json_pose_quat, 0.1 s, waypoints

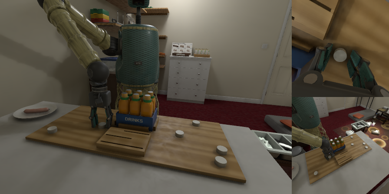R 750 -172 38, 0 0 -100, -13 -99 0, 54. Camera 1374 -22 373, -95 7 -32, 7 100 3
{"arm": {"position": [0.750, -0.172, 0.038], "rotation": [0.000, 0.998, -0.066, 0.001], "gripper": 0.054}}

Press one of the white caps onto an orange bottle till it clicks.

{"arm": {"position": [0.750, -0.172, 0.037]}}
